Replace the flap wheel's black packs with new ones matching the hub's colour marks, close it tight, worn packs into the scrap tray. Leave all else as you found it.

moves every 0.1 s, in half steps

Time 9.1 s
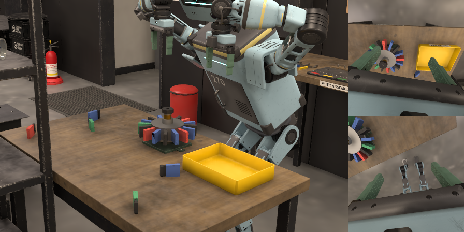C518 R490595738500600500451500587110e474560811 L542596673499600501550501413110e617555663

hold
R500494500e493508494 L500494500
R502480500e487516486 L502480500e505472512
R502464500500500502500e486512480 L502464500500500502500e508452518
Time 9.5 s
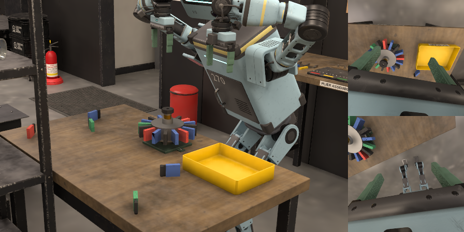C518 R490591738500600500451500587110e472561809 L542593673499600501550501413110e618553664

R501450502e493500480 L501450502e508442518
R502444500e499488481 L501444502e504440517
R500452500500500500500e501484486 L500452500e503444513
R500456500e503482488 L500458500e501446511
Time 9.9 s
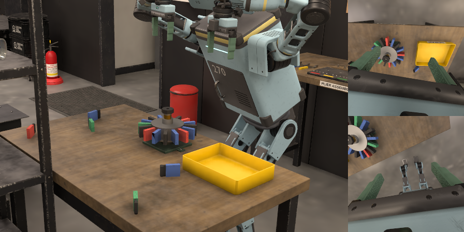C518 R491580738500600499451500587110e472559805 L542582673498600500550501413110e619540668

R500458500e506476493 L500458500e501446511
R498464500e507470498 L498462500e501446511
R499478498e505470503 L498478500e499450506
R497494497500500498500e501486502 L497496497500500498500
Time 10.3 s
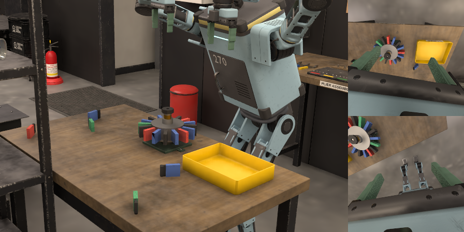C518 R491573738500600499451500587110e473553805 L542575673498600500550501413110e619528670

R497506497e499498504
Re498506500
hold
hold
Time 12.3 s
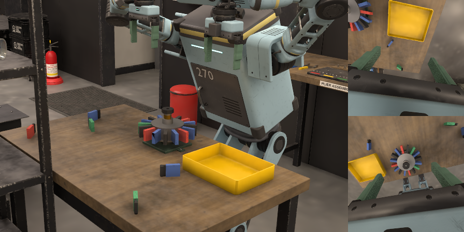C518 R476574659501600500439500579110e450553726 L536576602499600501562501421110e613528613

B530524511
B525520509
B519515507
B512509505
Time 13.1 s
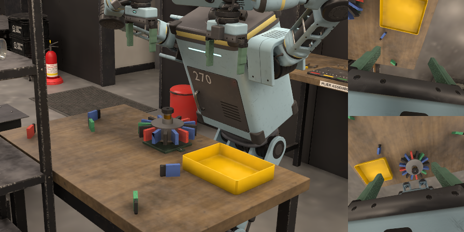C518 R475574645500600499437501577110e446553707 L537575589499600500564501423110e613527599

hold
hold
L502500500
L506500500500498500500
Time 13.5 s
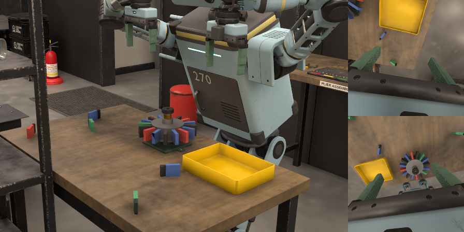C518 R475574644501600500437501577110e446553707 L537575589499600500564501423110e613528599

L512500493500496502500
L519502488501496502500
L526504486501494502500e527512500
L531508485501492502500e532514504
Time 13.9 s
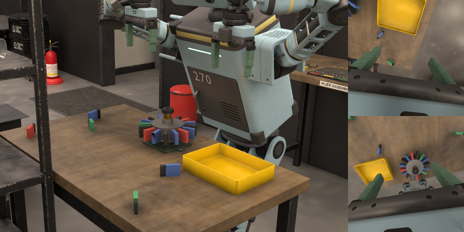C518 R475574644501600500437501577110e446553707 L542576586497600501567503426110e617530598

L535510484503490505500e537520501
L539514483505490505500e541528500
L542516482505490505500e546532499
L543522484505490505500e546540497
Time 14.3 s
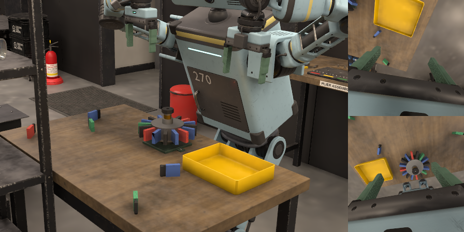C518 R475574644501600500437501577110e446553707 L550580582493600504572508432110e626536598

L542526488507490506500e546546497
L539536491509492506500e545554495
L534540494511494507500e541558492
L527544499511496507500e536564488
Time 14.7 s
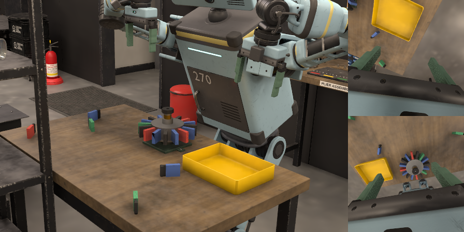C518 R475574644500600500437501577110e446553707 L558588580487599511575517437110e636548597

L519548505513498507500e530570487
L509550513513502507500e522572485
L500552518513504507500e513576481
L490552524511508507500e503576478
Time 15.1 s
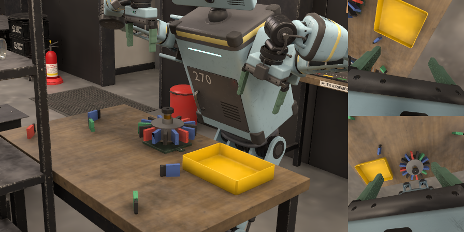C518 R475574644500600500437501577110e446553707 L560599583481596521573528437110e641564593

L480550530511514507500e494574476
L471546534511516507500e481574470
L463540540507518506500e469570467
L458538545505522505500e457566465
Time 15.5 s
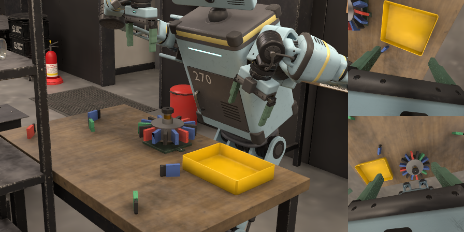C518 R475574644500600500437501577110e446553707 L553609592480594529562535430110e637580587

L455532549503526505500e449556467
L452524552499528504500e438544466
L453520554498528501500e434534467
L455516555496530501500e434524469
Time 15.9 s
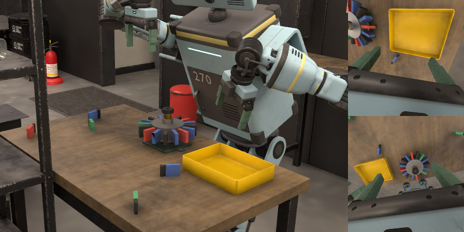C518 R475574644500600500437501577110e446553707 L542614603485593532545536418110e624591580

L458512553491530502500e431516472
L463510550489530501500e430506476
L467506548488528499500e431496479
L472504545486528499500e430488483
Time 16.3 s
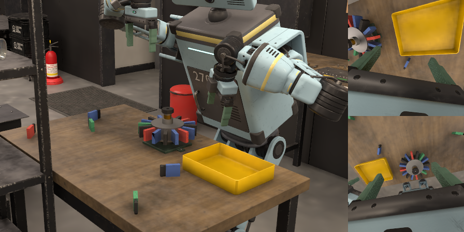C518 R475574644500600500437501577110e446553707 L535616614492596526525527407110e608592574

L477504542484526498500e434484485
L481504536484524500500e441480489
L486502532484522498500e444478492
L489500526484520498500e448474495
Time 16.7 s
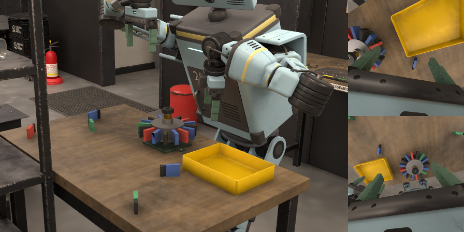C518 R475574644500600500437501577110e446553707 L531617622497599515508515401110e594588572

L490502522486518499500e457472498
L493502519486516499500e461478499
L495500513488514499500e467478502
L498502510490510500500e475482502
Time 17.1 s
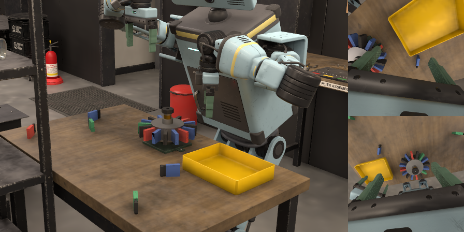C518 R475574644500600500437501577110e446553707 L529617626499600504497504400110e585582572

L498500508492508500500e479486503
L499500506494506499500e483490502
L500500502496502499500
hold
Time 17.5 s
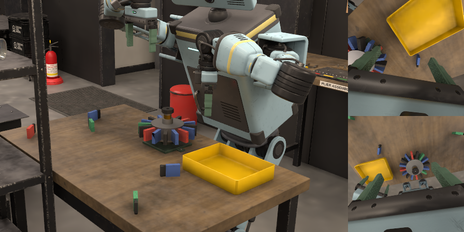C518 R475574644501600500437501577110e446553707 L529618627500600500494500400110e581580572

L500500500
hold
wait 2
R510520511500504500460e491492518
R521544524500510500460e483486535
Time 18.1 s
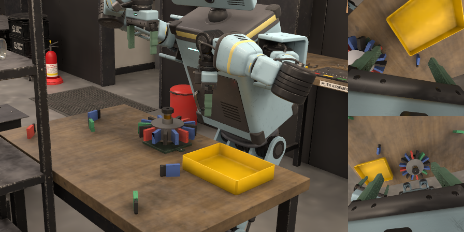C518 R476577645500600500438500579102e446553708 L529618626500600500494500400110e581580572

R530570538500518500460e480478549
R537588549500522500468e477494544
R543596552500524500500e476514531
R545602552500524498500e476528521
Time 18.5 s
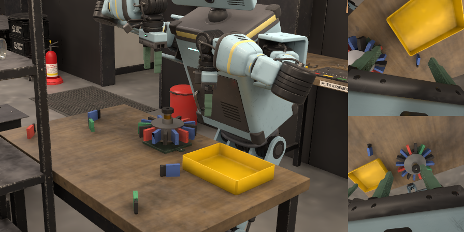C518 R485596656500600499452500588062e441552717 L529618627500600500494500400110e581580572

R543600552500524498500
R542600554502524500500
R543596552500522500500e485546494 Le500498502
R540594545500520500500
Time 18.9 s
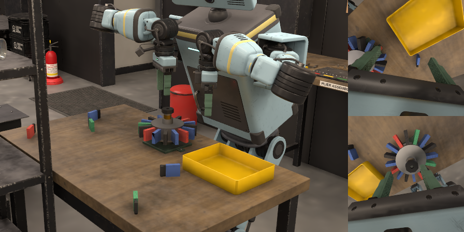C518 R495618667500600500468500595062e437560718 L529617627500600500494500400110e581580572

R525576531500514498500
R513556516500508498500
R505530505500504500500
hold
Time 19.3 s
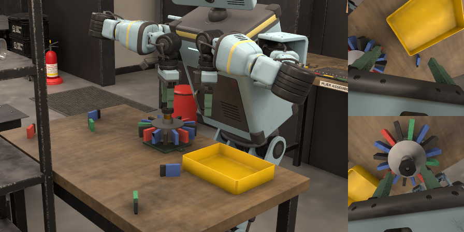C518 R498628671500600500474500596062e436566717 L529618627500600500494500400110e581580572

hold
hold
R501516502500494500500
R503532505500490500500
R503538503500492500500
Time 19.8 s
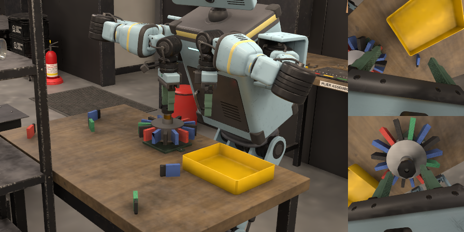C518 R498632671500600500470500595062e436569716 L529618627500600500494500400110e581580572

R500536500
R500522500
R500506500
hold
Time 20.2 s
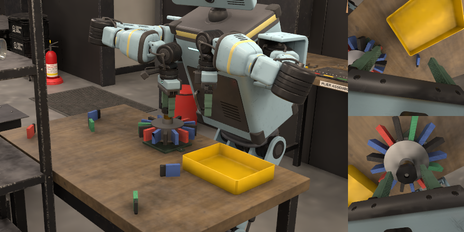C518 R498637671500600500469500595062e435572715 L529618627500600500494500400110e581580572

R500500500500500500460
R500500500500500500460
R500500500500500500460
R500500498500500500460
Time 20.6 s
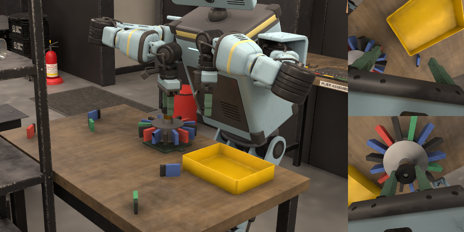C518 R498637672500600500469500595040e435572715 L529618627500600500494500400110e581580572

hold
hold
R501500496500464500500
R501500496500424500500e498502500
R501500496500400498500
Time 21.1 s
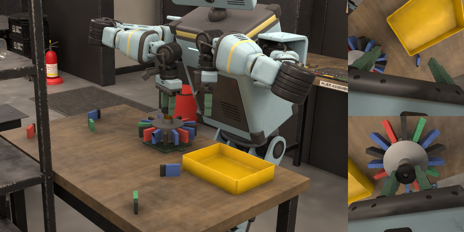C518 R498637672500600500444500583040e435572715 L529618627500600500494500400110e581580572

R501500496500388498500
R501500496500382498500e500506500
R501500496502382499500
R501500496502382499500
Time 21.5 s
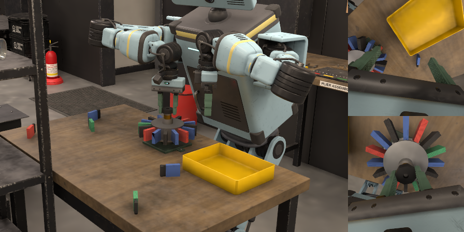C518 R498637672500600500401500512040e435574716 L529617627500600500494500400110e581580572

R501500496502382499500
R503500497502382500500e501504496
R503500497502384500500
R503500497502384500500
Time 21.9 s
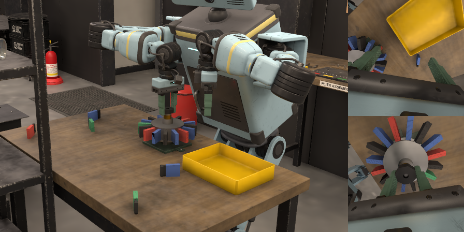C518 R498637672500600499427500432040e435575716 L529618627500600500494500400110e581580572

R503500497502382500500
R503500497502382500500e504502493
R503500497502382500500
R503500497502382500500
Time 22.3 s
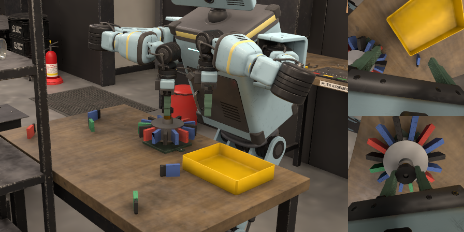C518 R498637671501600499507499400040e434577716 L529618627500600500494500400110e581580572

R503500497501382502500
R504500499501382502500e504500493
R502500499501382502500
R502500499501382502500
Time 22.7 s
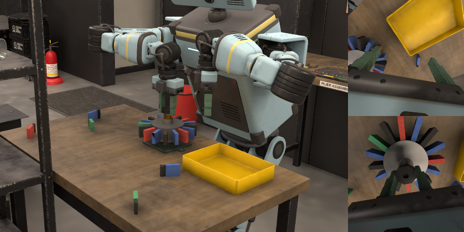C518 R498637671501600500581499442040e434579716 L529618627500600500494500400110e581580572

R502500499501382502500e504500493
R502500499501382502500
R502500499500384502500
R502500499500396502500
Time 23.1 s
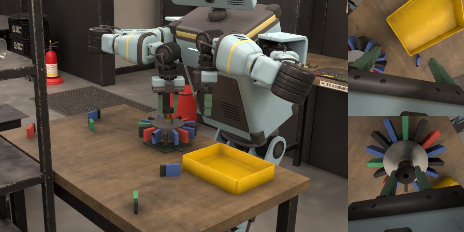C518 R498637671501600500597499525040e434580716 L529618627500600500494500400110e581580572

R502500499500412502500
R500500498500448502500e500494498
R500500498500480502500
hold
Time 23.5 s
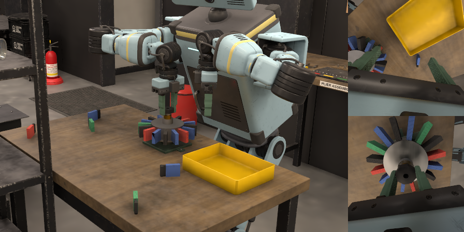C518 R498637671501600500578499562040e434580716 L529618627500600500494500400110e581580572

hold
R500500498500500502512
hold
hold
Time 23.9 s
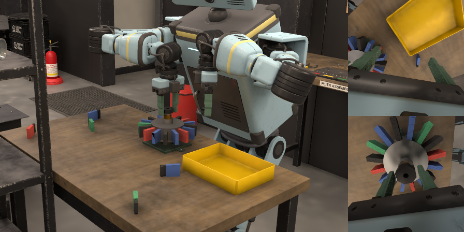C518 R498637671501600500578499563052e434580715 L529618627500600500494500400110e581580572

hold
R500500502500506500500
R500500500500538500500
R500500500500572500500
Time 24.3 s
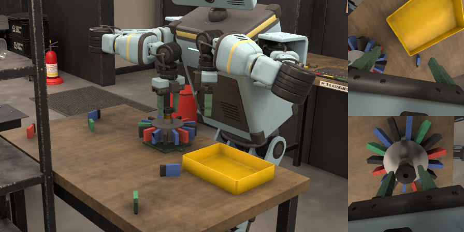C518 R498637671500600500585500553052e435580715 L529618627500600500494500400110e581580572

R500500500500596500500
R500500500500610500500e500492500
R500500500500614502500
R500500500500614502500
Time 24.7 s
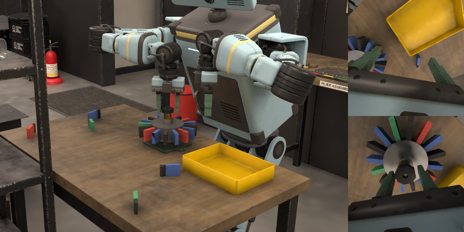C518 R498637671500600500597500477052e435579715 L529618627500600500494500400110e581580572

R500498500500616500500
R500500500498618500500e499490504
R500500500500616500500
R500500500500614500500
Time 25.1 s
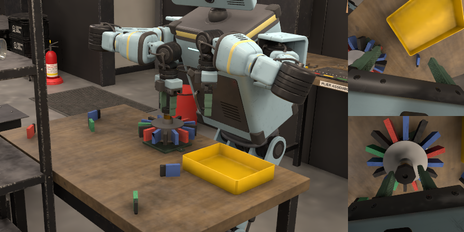C518 R498636671500600500544500410052e435577715 L529617627500600500494500400110e581580572

R502502500500616500500
R500500500500616500500
R500500500500614500500e502488499
R500500500500616502500
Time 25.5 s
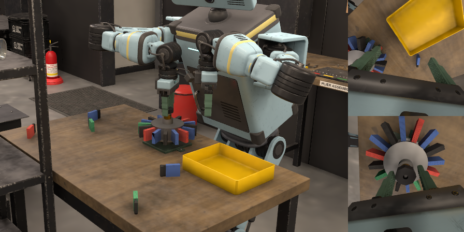C518 R498637671501600500459500409052e435576715 L529618627500600500494500400110e581580572

R500500500500616502500
R500500500500614500500
R500500500500616500500e500490502
R500500500500616500500
